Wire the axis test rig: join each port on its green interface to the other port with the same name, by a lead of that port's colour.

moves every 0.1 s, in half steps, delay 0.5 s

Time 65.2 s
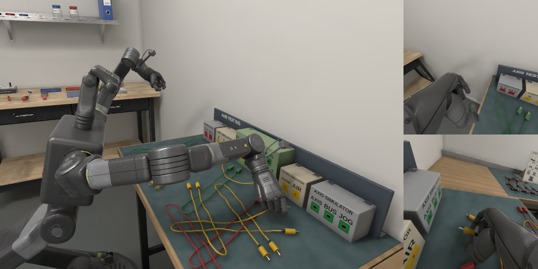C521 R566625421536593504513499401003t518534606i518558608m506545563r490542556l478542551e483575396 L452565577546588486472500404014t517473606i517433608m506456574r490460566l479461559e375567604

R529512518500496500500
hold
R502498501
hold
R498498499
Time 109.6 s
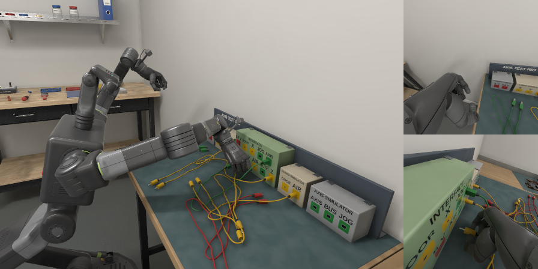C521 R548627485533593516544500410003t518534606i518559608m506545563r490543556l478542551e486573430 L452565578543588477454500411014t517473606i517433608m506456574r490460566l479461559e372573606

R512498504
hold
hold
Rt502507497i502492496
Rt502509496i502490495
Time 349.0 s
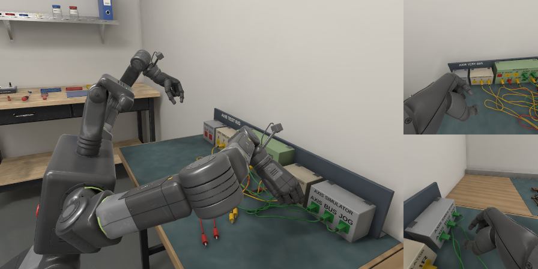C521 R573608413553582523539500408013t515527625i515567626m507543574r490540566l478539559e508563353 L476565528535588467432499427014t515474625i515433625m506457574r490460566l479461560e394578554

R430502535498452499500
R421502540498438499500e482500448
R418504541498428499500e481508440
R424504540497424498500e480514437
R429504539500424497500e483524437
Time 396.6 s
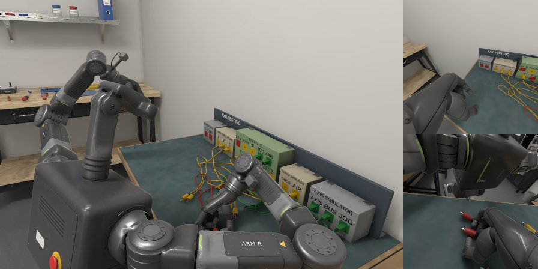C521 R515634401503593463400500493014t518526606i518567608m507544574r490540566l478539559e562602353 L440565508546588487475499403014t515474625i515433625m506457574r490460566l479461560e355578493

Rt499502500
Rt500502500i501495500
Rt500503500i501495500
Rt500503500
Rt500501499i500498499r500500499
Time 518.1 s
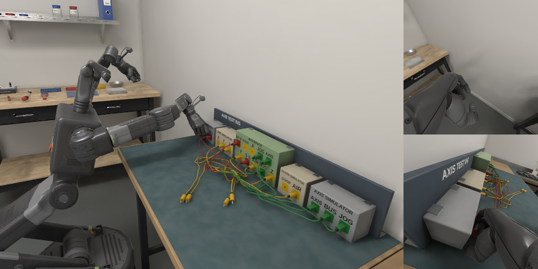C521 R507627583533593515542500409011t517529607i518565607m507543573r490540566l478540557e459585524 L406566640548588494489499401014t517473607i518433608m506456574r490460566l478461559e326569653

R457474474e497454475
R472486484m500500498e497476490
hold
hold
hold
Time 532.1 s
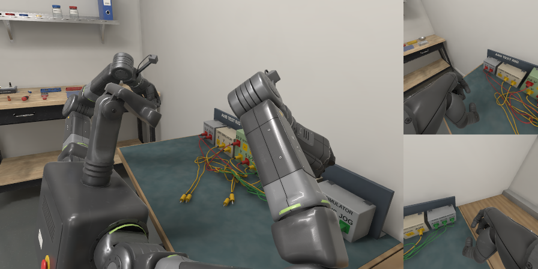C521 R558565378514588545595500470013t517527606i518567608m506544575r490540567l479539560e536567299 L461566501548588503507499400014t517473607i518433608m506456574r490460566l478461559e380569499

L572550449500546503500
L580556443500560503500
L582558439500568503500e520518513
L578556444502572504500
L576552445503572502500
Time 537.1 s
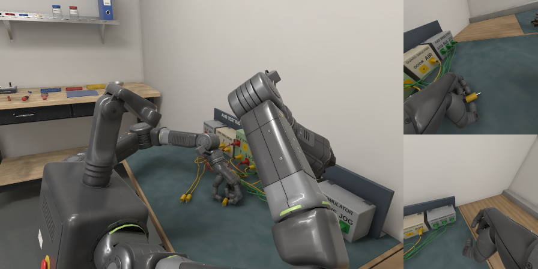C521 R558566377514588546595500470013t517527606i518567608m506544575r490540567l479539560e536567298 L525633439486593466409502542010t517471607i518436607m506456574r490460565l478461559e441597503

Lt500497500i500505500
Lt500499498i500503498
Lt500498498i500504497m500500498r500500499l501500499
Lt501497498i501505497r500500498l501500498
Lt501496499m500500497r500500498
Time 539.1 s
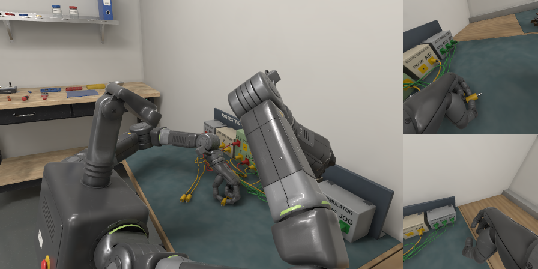C521 R558565377514588546595500470013t517527606i518567608m506544575r490540567l479539560e536567298 L524633439486593466409502542002t518466606i518442608m506456567r490459559l478460554e441598503

L490490493t501486492i503513492r500500499l501500499
L487488485
L483492477t501488494i503512493m500499499r500499498l500500498
L479498471t500493497i501508496m500499498
L481504475i500507496
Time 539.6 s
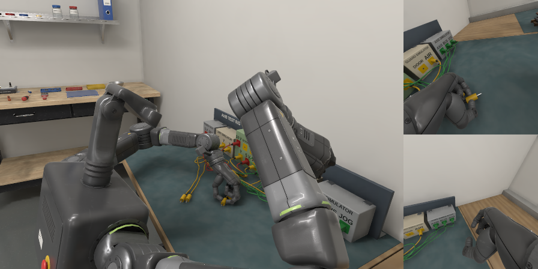C521 R558565377514588546595500470013t517527606i518567608m506544575r490540567l479539560e536567298 L524633439485593466409501542003t518466606i518442608m506456566r490458558l478459553e441598503

L486506482i498507496
L492506491t501497499i502503498m500500501
L495506494t501500500i503500500
Lt501501500i503499500
Lt501502500i502498500
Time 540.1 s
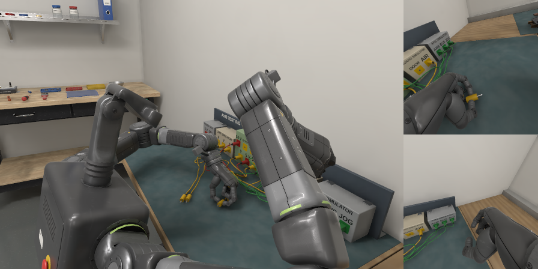C521 R558565377514588546595500470013t517527606i518567608m506544575r490540567l479539560e536567298 L521632434485593466409500542003t516466606i520442608m507455563r490457556l478458551e441596503

L497504500t500503500i501497500
Lt500504500i500496500m500501502r500501502l500500501
Lt500501500
Lr500501503l500500501
L497506500l501500501
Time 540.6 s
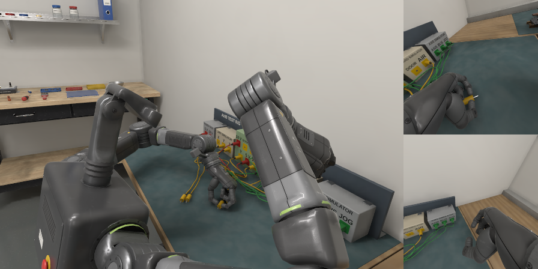C521 R558565377514588546595500470013t517527606i518567608m506544575r490540567l479539560e536567298 L520633432485593466409501542004t517467606i523441608m507455564r490457556l478459551e441596503

Lr500500502
L497510500l500501501
L497514500t500498500i498500500m499501509r500501509l501502507
Lt500495500i495505500r500501508
hold
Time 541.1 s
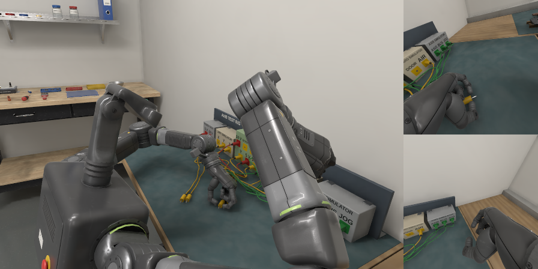C521 R559565377514588546595500470013t517527606i518567608m506544575r490540567l479539560e536567298 L520633432485593466409501542008t517470607i523437608m507456566r490458558l478459552e441596503

Li498506500
L496514499t500501499i500502498r500500501
Lt501495496i502507495m500499498r500500499l500500499
Lt502489493i503512492m500500497r500500497l500500497
Lt502485492i503514492m500500497
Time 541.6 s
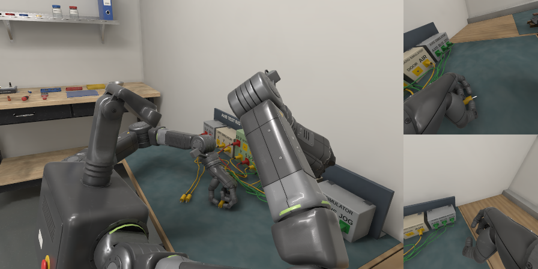C521 R558565377514588546595500470013t517527606i518567608m506544575r490540567l479539560e536567298 L521633433487593466409502542003t517467607i519439609m506457574r490460565l479461559e440596503

Lm500500497r500500497l501500497
Lt501485492m500500497r500500497
Lm500500497l501499498
Li503515492m500500497r500500497l500500498
hold
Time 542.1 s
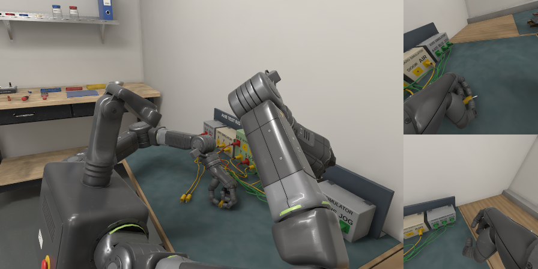C521 R559566377514588546595500470013t517527606i518567608m506544575r490540567l479539560e536567298 L521633433487593466409502542002t518466606i520441608m506457572r490460563l479461557e441596503

Lm500500497r500499498l500500498
hold
Li503514491m500500497r500499499
Lm500499498r500499499l500499499
hold
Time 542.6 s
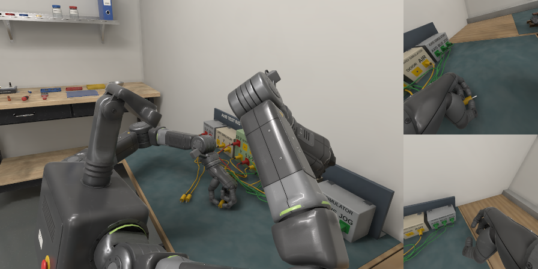C521 R558565377514588546595500470013t517527606i518567608m506544575r490540567l479539560e536567298 L521633432486593466409502542002t518466606i518442608m506457567r490460559l479460554e441596503

hold
Lm500499499r500498499l500499499
hold
hold
hold
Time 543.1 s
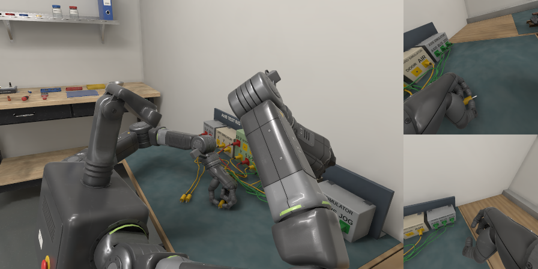C521 R558565377514588546595500470013t517527606i518567608m506544575r490540567l479539560e536567298 L521633432486593467409502542002t518466607i518442608m506456563r490459557l479459552e441596503

L496498502
L497486500e501488498
L495478504
L488476506499502502500t501486492i503513492
L475484513500508500500t501491495i502508495
L464494518500514500500t500493496i501507496
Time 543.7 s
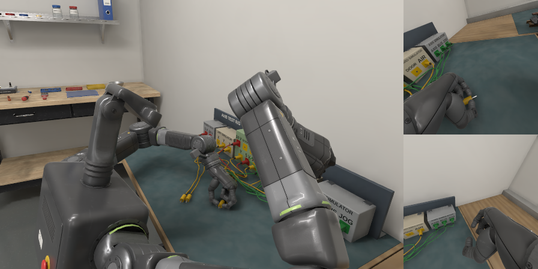C521 R558565377514588546595500470013t517527606i518567608m506544575r490540567l479539560e536567298 L521633432486593467409502542003t518466607i518442608m506455562r490457556l478458551e441596503

L461506521500516500500
L465514519499514502500
L477516513
L488514506500504500500t500495497i501505497
L494510501t500498499i500502499
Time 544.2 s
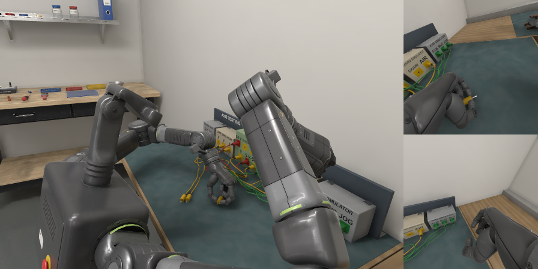C521 R559565377514588546595500470013t517527606i518567608m506544575r490540567l479539560e536567298 L519630433484593466410500543003t517466606i518442608m506455562r490457556l478458551e439594503

Lt500501500i500499500
Lt500502500i500499500
Lt500503500i500498500
Lt500503501i499497500
Lt500505501i499493500m500501502r500501501l500501501
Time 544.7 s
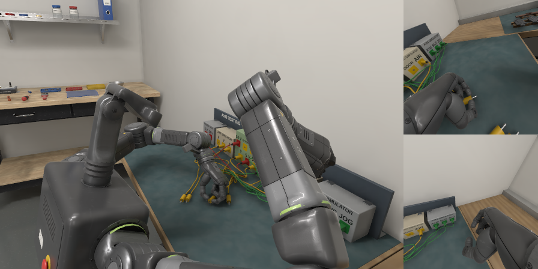C521 R558565377514588546595500470013t517527606i518567608m506544575r490540567l479539560e536567298 L512632437481593468415500552003t517466606i518442609m506455562r490457556l478458551e435598505

Lt500503500i499495499m500501506r500501502
Lr500502506l501502505
Lm500500506r500501504l501501504
Lt500499500m500500506r500503504
L499498504r500502503l501501503
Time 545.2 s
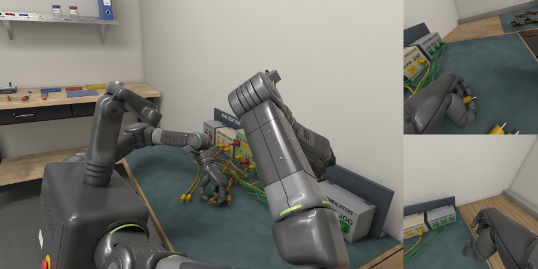C521 R559565377514588546595500470013t517527606i518567608m506544575r490540567l479539560e536567298 L512633437481593468415500552006t517469606i518440609m506455562r490457556l478458551e434599505

L500500507r500501503
L501500511m500500502l500501503
L503502512r500499501
L503500510r500499501
Lr500499501l500499501
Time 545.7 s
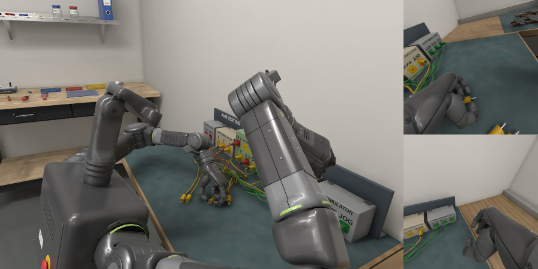C521 R559565377514588546595500470013t517527606i518567608m506544575r490540567l479539560e536567298 L512633437481593468415500552012t517472606i517434608m506456571r490460561l479460555e434599505

Lr500499501
Lm500500502
hold
hold
hold
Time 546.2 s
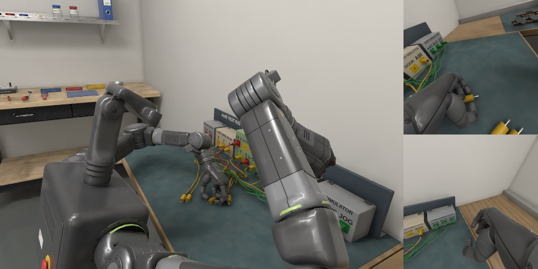C521 R558565377514588546595500470013t517527606i518567608m506544575r490540567l479539560e536567298 L513634439481593468415500552011t517471607i517434608m506456573r491460565l479462559e434599505

hold
L496498505498494496500
L497498508495486494500
L495500509495482491500
L497502508496484492500e474500508
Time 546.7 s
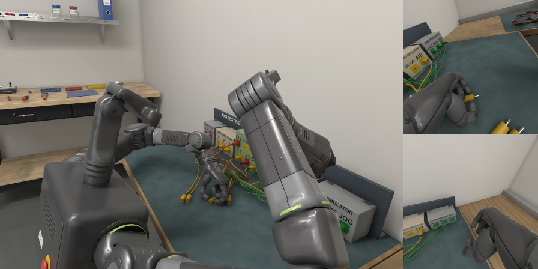C521 R558565377514588546595500470013t517527606i518567608m506544575r490540567l479539560e536567298 L513633439481593468415500552011t517471607i517434608m506457574r491459566l479461560e434599505

L496504505496490495500e481500505
L498506503
L497506500m500500499
Lt500501500
Lt500501501i500501500
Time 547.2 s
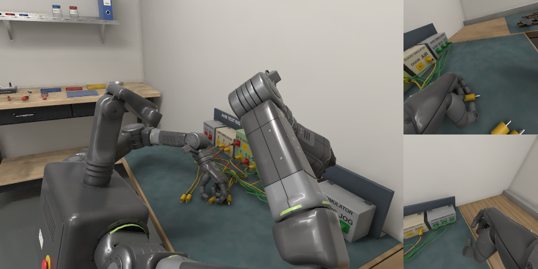C521 R559565377514588546595500470013t517527606i518567608m506544575r490540567l479539560e536567298 L513634440486593465411504546011t517471607i517434608m506457575r491459566l479461560e431600507

Lt500496501i500501500
Li500499500
Li500499500
hold
hold
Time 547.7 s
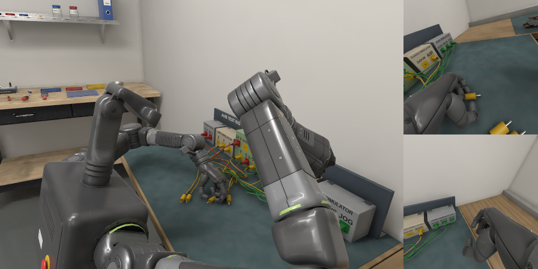C521 R558565377514588546595500470013t517527606i518567608m506544575r490540567l479539560e536567298 L513634441490592463409507542010t518471605i517434608m506457574r491459566l479461560e428600507

Lt499499501
Lt499499501
Lt499498501
hold
hold
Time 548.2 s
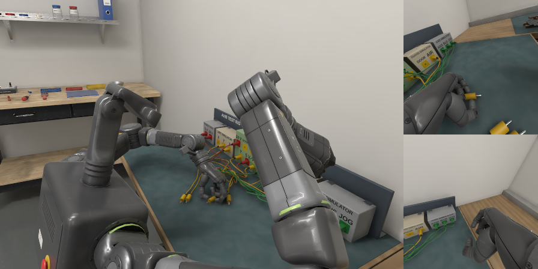C521 R558565377514588546595500470013t517527606i518567608m506544575r490540567l479539560e536567298 L513634441490592463409507542007t519467606i517434608m506457574r491459566l479461560e428600507

hold
Lt499502500
Lt499498498i501506498m500500499r499500499l500500499
Lt500492496i502511495m500500497r499500497l500500497
Lt501488494i503515493m500500497r500500497l501500497
Li502511495m500500497r500500497
Lt501488494i502511495m500500497r500500497l501499498
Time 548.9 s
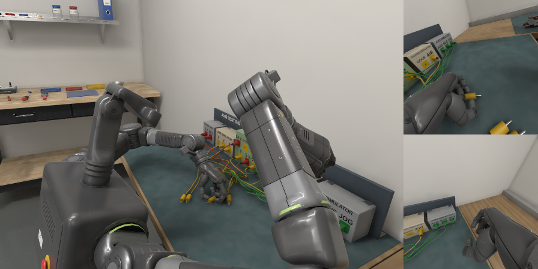C521 R558565377514588546595500470013t517527606i518567608m506544575r490540567l479539560e536567298 L513634441490592463409507542005t519465606i517434608m506457574r491459566l479461560e428600507

Lt500488494m500500497l501499498
Lt500488493m500500497r500500497l500500498
Li501512495m500500497l500500498
Lm500500497r500499497l500500498
L496500495
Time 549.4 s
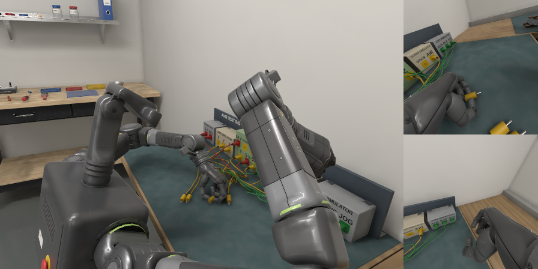C521 R559565377514588546595500470013t517527606i518567608m506544575r490540567l479539560e536567298 L513635441490592463409507542001t519463605i519439606m506457571r490460562l479461557e428600507

L489490481m500499498r500499498l500499498
L482478464
L478468453t501490494i502510496m500499498r500499499
L478468453t500494497i501506498m500499498r500499499l500499499
L483480469t501495498i501505499
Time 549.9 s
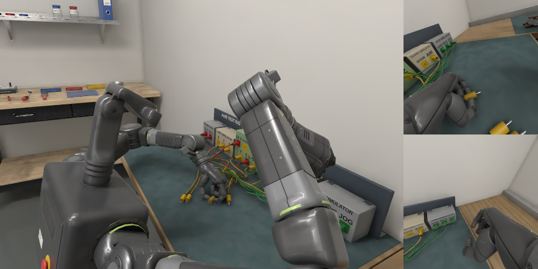C521 R558565377514588546595500470013t517527606i518567608m506544575r490540567l479539560e536567298 L513635441490592463409507542000t519463605i518439606m506457566r490459559l479460553e428600507

L489488484t501493497i501506498r499499499
Lt502492496i501508496
Lt502490495i502510495
Lt502489494i502511494
Lt502487493i502513493
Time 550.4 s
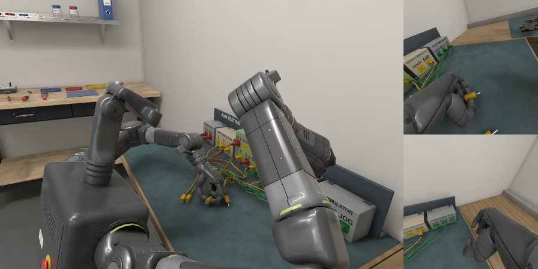C521 R559565377514588546595500470013t517527606i518567608m506544575r490540567l479539560e536567298 L510631435490592463409507542001t518463605i518439607m506455563r490458557l478459551e429597507

hold
Lt503486492i503514493
hold
L495494491
L487484475
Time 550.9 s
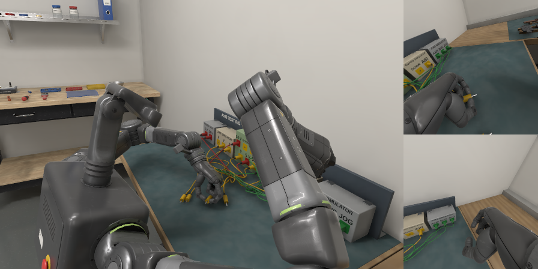C521 R559565377514588546595500470013t517527606i518567608m506544575r490540567l479539560e536567298 L509629432490592463409507542001t518463605i518438608m506455562r490457556l478458551e429596507

L479472459e509472495
L473466449
L477472454
L485482471
hold
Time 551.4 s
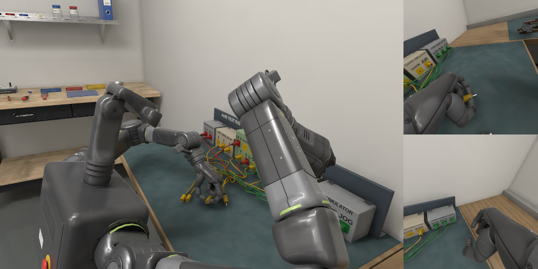C521 R559565377514588546595500470013t517527606i518567608m506544575r490540567l479539560e536567298 L509629432490592463409507542001t518463605i519438608m506455562r490457556l478458551e429596507

hold
hold
hold
hold
hold
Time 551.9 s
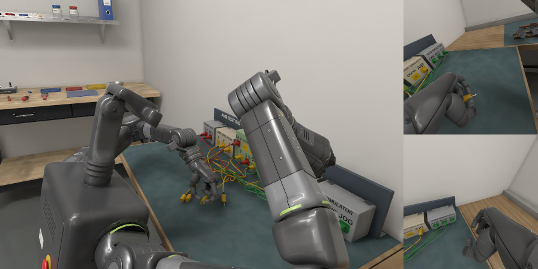C521 R558565377514588546595500470013t517527606i518567608m506544575r490540567l479539560e536567298 L505623423490592463409507542001t518462605i519438608m506455562r490457556l478458551e431590506

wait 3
L498478499
L499456504501498498500
L503436525501480498500
L509434550502458501500
L515448572502440501500e445448503
L521466584502430501500
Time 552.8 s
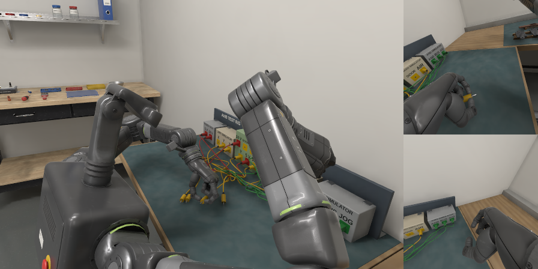C521 R559565377514588546595500470013t517527606i518567608m506544575r490540567l479539560e536567298 L505623423490592463409507542001t518463605i519438608m506455562r490457556l478458551e431590506

L521484584500426500500
L520492579499426502500t503486492i501514492
L518494572499426502500
L517494569500428503500t503487493i502512493e497464488
L516494565500428503500t503486492i503513493
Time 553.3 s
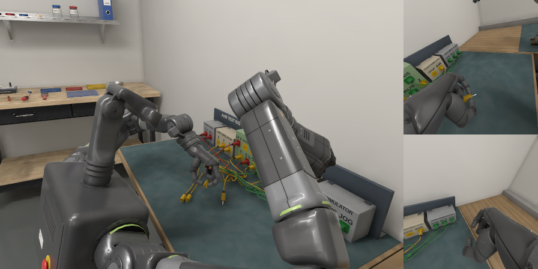C521 R558565377514588546595500470013t517527606i518567608m506544575r490540567l479539560e536567298 L507611431498593462402506520001t518463605i520438608m506455562r490457556l478458551e426582506

L515494562500428503500
L515494562500426500500
L518494562500426500500e536466477
L517494563499426502500e540466475
L518496562499428502500e546470473
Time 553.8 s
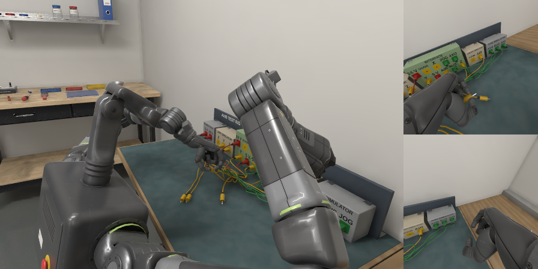C521 R559566377514588546595500470013t517527606i518567608m506544575r490540567l479539560e536567298 L514609450519592467409504460001t520463606i518439608m506455562r490457556l478458551e419574505

L518494562499428502500e553476470
L518496565499428502500t501487493i500512493e556482470
L520496569499428502500t501489494i500511494e559488470
L523498571499428502500t501490494i500510495e562494469
L530502576498428499500t500494497i500505498e571504467
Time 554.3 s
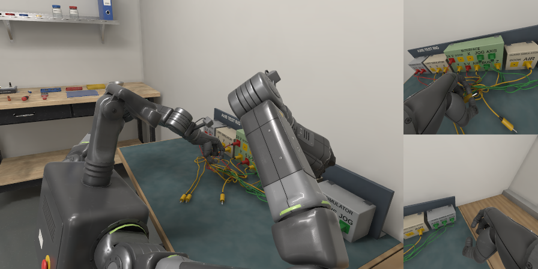C521 R559566377514588546595500470013t517527606i518567608m506544575r490540567l479539560e536567298 L519608466533593483448503415001t521463606i520439608m506455562r490457556l478458551e425566500

L539506578498428499500e576508460
L547516569498438499500
L556520556500452500500t500492496i501506497
L549520538500474500500t501491495i502508496
L538516527t501489493i502509495
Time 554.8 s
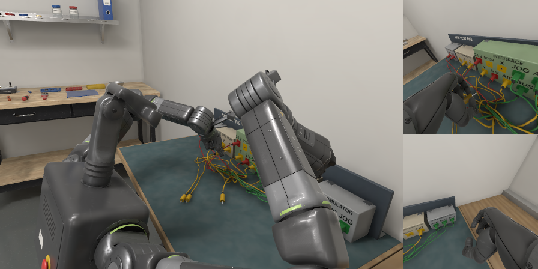C521 R559565377514588546595500470013t517527606i518567608m506544575r490540567l479539560e536567298 L524608483536593503506501400001t521463606i518439608m506455562r490457556l478458551e438562493

L519508515t501488492i502511494
Lt501492495i501507496
L499498502501500498500t500494497i500505498
hold
hold
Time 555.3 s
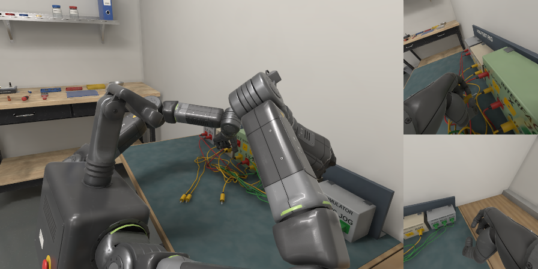C521 R559566377514588546595500470013t517527606i518567608m506544575r490540567l479539560e536567298 L536612499531593517550500413001t520463606i518439608m506455562r490457556l478458551e456567483

hold
hold
hold
hold
L509496505
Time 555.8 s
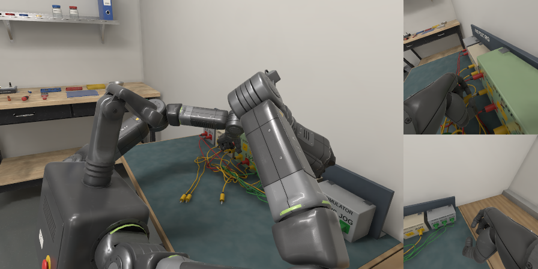C521 R558565377514588546595500470013t517527606i518567608m506544575r490540567l479539560e536567298 L539613501531593518550500414001t520463606i518439608m506455562r490457556l478458551e459569482

L523494510
L530496513
L530496513
L521496511
L514496508
L510496507
L510498507
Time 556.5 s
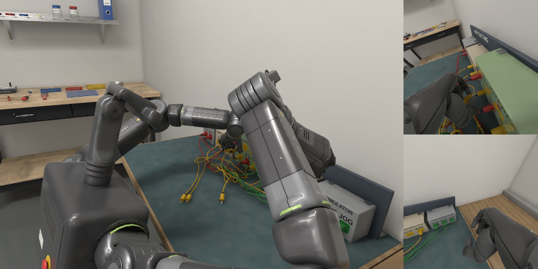C521 R558565377514588546595500470013t517527606i518567608m506544575r490540567l479539560e536567298 L541613501532593518550500414001t520463606i518439608m506455562r490457556l478458551e460570481

L506498505
Lt500493496i501506497
Lt501492495i501508496
Lt501490494i502509495
Lt501489493i502511495
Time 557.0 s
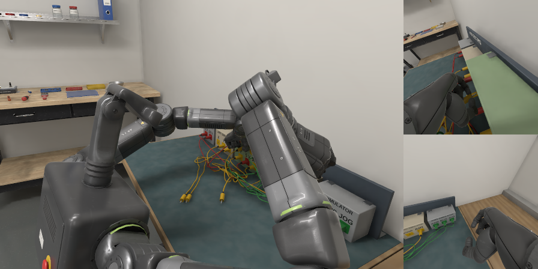C521 R559565377514588546595500470013t517527606i518567608m506544575r490540567l479539560e536567298 L546612504531593518550500414001t520463606i518439608m506455562r490457556l478458551e465572477

Lt501487492i502512494
Lt502486491i503513493
hold
hold
Li501514492
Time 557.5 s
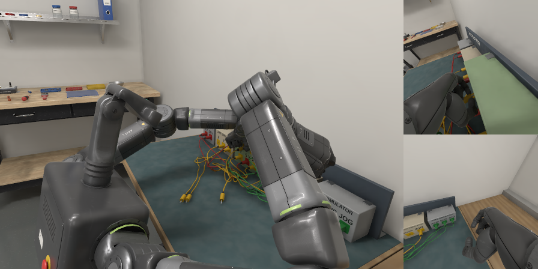C521 R558565377514588546595500470013t517527606i518567608m506544575r490540567l479539560e536567298 L548612505532593518550500414001t519463606i518438608m506455562r490457556l478458551e466573476

hold
L500498500t502482489i503517490m500500501
L500498503500498500500t502480486i504520488
L504498505t503477483i505522485
L508498506500498500500
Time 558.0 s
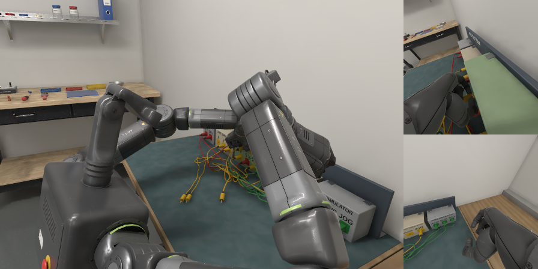C521 R558565377514588546595500470013t517527606i518567608m506544575r490540567l479539560e536567298 L548613505531593518551500414001t520462605i520438608m506455562r490457556l478458551e466573476

L510498507i505523485
hold
hold
hold
hold
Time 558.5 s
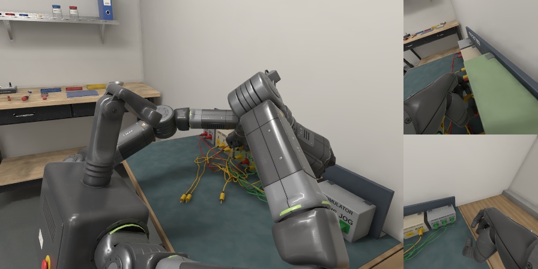C521 R558565377514588546595500470013t517527606i518567608m506544575r490540567l479539560e536567298 L548613505531593518551500414001t519462606i518438608m506455563r490457556l478458551e467573475

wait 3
L499498504
L496498505500500500500t503483489i503517490
L495498504t501494497i501506498
Lt500501500i499500500
Li497499500
Lt500502500i499498500
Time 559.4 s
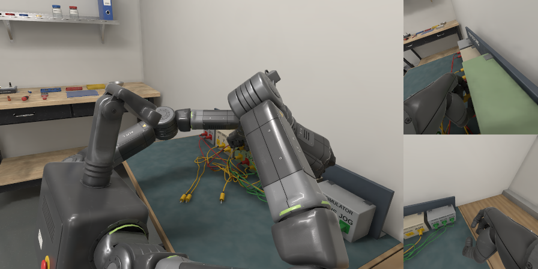C521 R558565377514588546595500470013t517527606i518567608m506544575r490540567l479539560e536567299 L549612505531593518552500414000t518461605i518438608m506455563r490457556l478458551e468574474

L496500499t500502500i499497500
L493498500t500505502i499496500
L488498499
L484498495500502500500t500504500i500499500m500501502r500501501l500501501
L480500493t500503499i500501500m500501505r500501502e483490512
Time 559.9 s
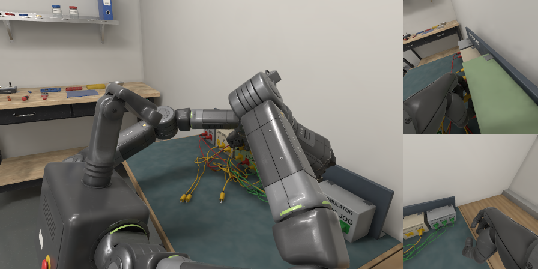C521 R559566377514588546595500470013t517527606i518567608m506544575r490540567l479539560e536567298 L549612506531593519552500414002t518463606i518437608m506455563r490457556l478458551e468573475

L482500494500504500500t499503500m500502507r500502506l500501504e481486511
L488500496t499502500m500501507r500501505l501503505e488492506
Lt500502500m500500506l501502506
Lt500501500r500500502
Lt500497500i500503500r500501505l501500503
